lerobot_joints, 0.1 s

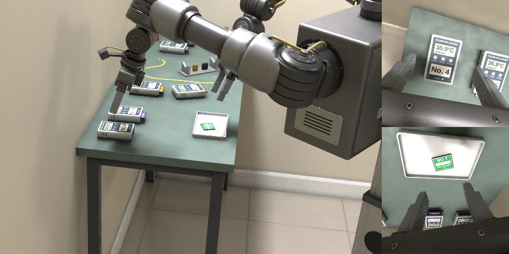R joints 103 19 -112 111 -51 -6 123, 517 -50 119, 20 31 -93, -84 54 0, 53. L joints 102 12 -121 71 -69 2 9, 671 213 110, 25 20 -95, 63 -78 0, 84. Torso joints 707. Base. Camera -577 1314 877, 59 -67 -45, -73 -68 6
{"right_j1.pos": 103.4, "right_j2.pos": 18.8, "right_j3.pos": -112.4, "right_j4.pos": 110.6, "right_j5.pos": -50.9, "right_j6.pos": -6.4, "right_j7.pos": 123.2, "right_grip.pos": 48, "left_j1.pos": 102.4, "left_j2.pos": 11.6, "left_j3.pos": -121.4, "left_j4.pos": 71.4, "left_j5.pos": -69.1, "left_j6.pos": 2.2, "left_j7.pos": 9.3, "left_grip.pos": 77, "t1.pos": 707.4, "forward.pos": 0.0, "left.pos": 0.0, "turn_left.pos": 0.0}

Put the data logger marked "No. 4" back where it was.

{"right_j1.pos": 103.4, "right_j2.pos": 18.8, "right_j3.pos": -112.4, "right_j4.pos": 110.5, "right_j5.pos": -50.9, "right_j6.pos": -6.4, "right_j7.pos": 123.2, "right_grip.pos": 48, "left_j1.pos": 103.1, "left_j2.pos": 11.5, "left_j3.pos": -120.9, "left_j4.pos": 71.7, "left_j5.pos": -70.0, "left_j6.pos": 2.9, "left_j7.pos": 9.4, "left_grip.pos": 77, "t1.pos": 707.4, "forward.pos": 0.1, "left.pos": 0.0, "turn_left.pos": 0.0}
